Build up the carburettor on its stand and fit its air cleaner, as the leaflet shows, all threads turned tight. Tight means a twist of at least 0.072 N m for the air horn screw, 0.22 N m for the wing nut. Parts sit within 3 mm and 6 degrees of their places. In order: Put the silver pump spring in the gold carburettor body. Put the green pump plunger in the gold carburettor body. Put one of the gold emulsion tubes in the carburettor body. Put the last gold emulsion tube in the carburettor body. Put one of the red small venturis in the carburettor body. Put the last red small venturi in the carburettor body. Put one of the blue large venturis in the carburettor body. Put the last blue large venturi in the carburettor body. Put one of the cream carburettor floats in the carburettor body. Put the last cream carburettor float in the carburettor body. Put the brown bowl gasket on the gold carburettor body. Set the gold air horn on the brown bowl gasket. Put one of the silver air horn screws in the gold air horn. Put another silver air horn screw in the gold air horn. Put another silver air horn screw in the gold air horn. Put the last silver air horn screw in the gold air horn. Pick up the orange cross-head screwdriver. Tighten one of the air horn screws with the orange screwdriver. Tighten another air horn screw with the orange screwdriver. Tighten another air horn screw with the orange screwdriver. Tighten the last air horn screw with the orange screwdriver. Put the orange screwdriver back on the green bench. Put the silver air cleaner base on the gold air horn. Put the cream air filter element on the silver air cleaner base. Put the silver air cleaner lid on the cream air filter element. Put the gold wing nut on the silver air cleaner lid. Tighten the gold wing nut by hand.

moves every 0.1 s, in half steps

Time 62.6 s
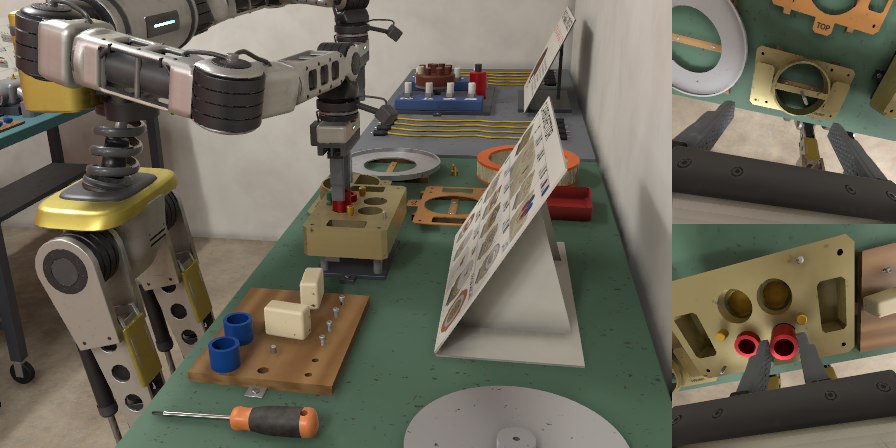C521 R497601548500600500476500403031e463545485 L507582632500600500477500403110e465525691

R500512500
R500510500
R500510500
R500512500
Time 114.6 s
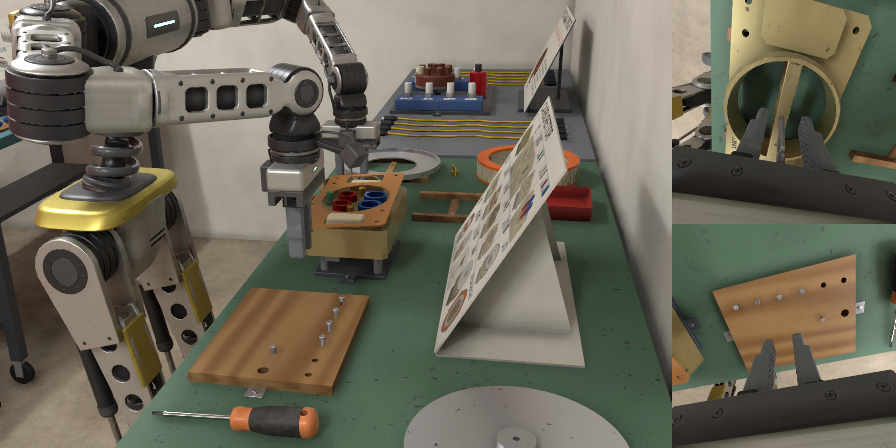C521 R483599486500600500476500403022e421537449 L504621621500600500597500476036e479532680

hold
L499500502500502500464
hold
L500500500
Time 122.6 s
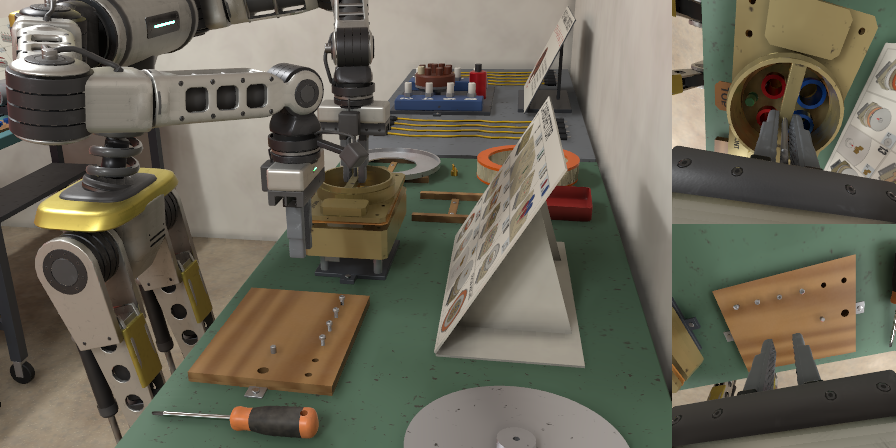C521 R483599486500600500476500403022e421537449 L504596552499600500597501476014e500521621

hold
L498492499
L496496499
L496502499
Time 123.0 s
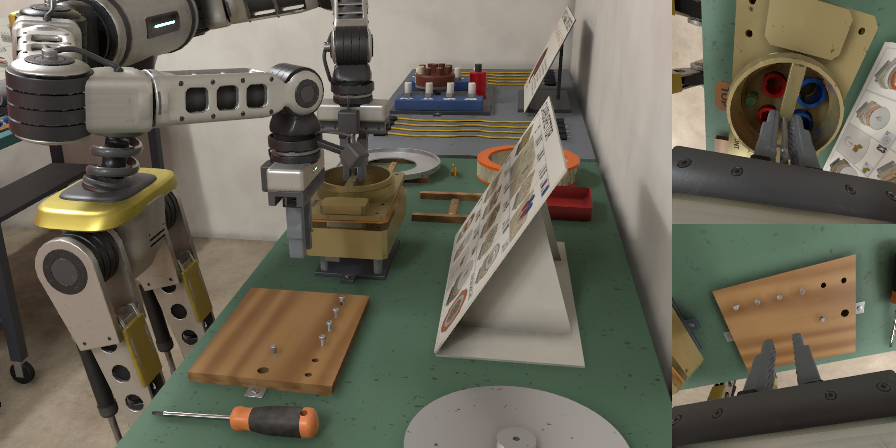C521 R483599486500600500476500403022e421537449 L503596552500600499597500476014e500521622

L497506500
hold
hold
hold
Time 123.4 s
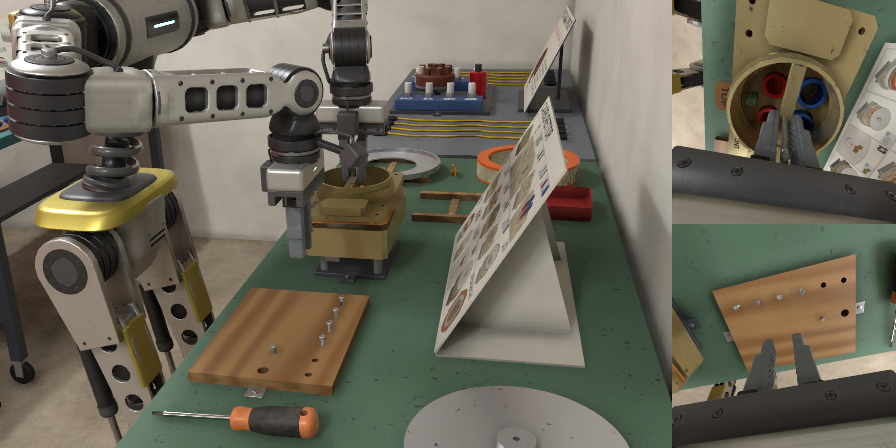C521 R483599486500600500476500403022e421537449 L503596552500600500597500476014e500521621

hold
L498508499
L498514499
L498518499
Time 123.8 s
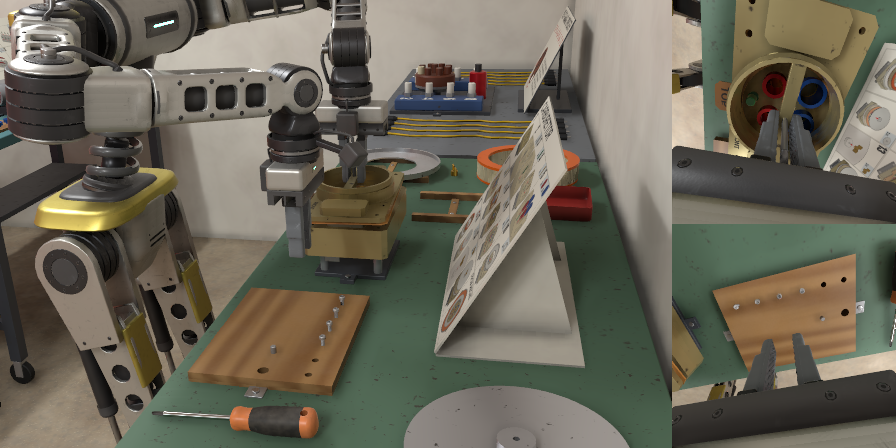C521 R483599486500600500476500403022e421537449 L503596552501600500597499476014e500521621

hold
L501498498500500500500
L500496500
hold
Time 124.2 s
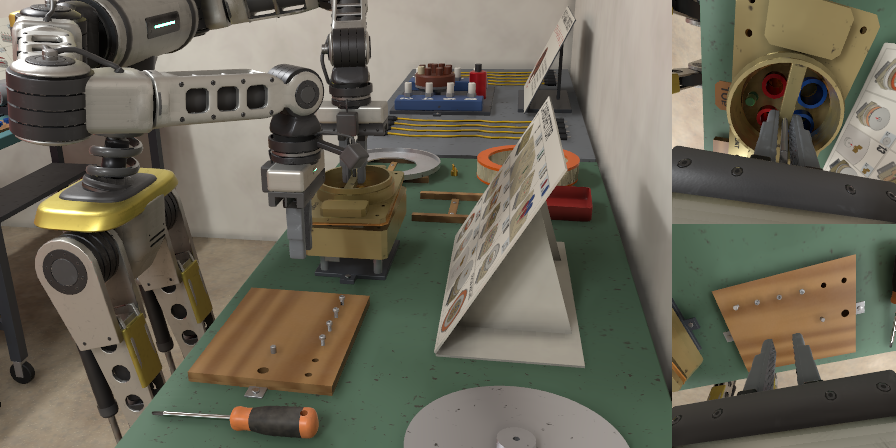C521 R483599486500600500476500403022e421537449 L503596552501600500597499476014e500521621

hold
hold
hold
L500496500500500503500
L497494500499502504500
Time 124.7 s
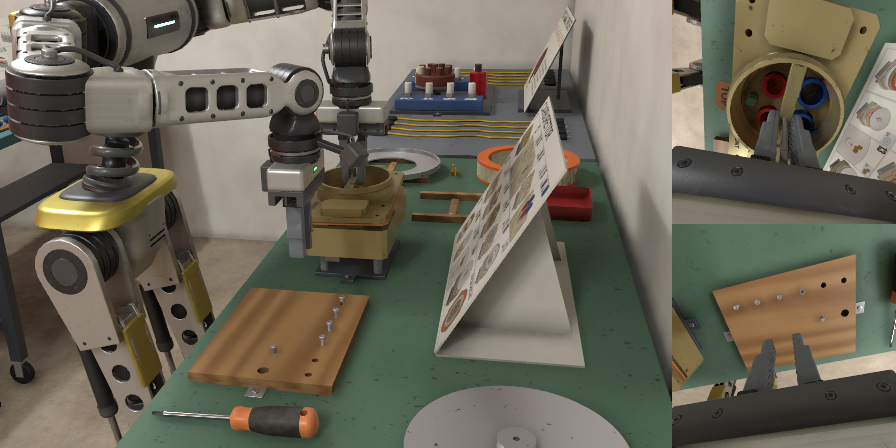C521 R483599486500600500476500403022e421537449 L503596552500600499597500476014e500521622

L497492500
L498492499
L498494496
L500500497
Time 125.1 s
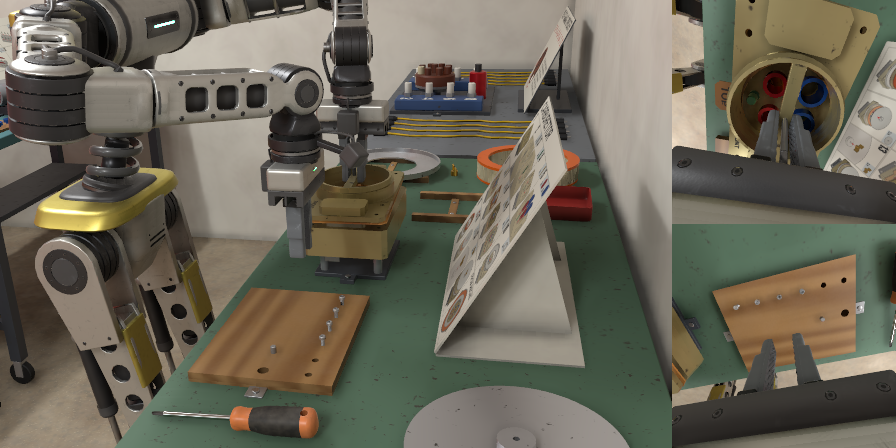C521 R483599486500600500476500403022e421537449 L503596552499600499597500476014e500521622

L500504497
L500506497
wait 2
L500506497
L500510497
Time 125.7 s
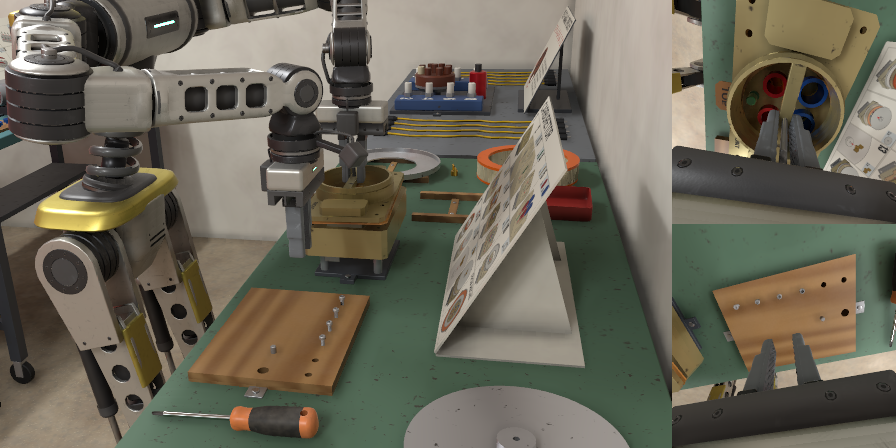C521 R483599486500600500476500403022e421537449 L503596552500600499597500476014e500521621

L500516497
L500518497500502503500
L500520497
hold
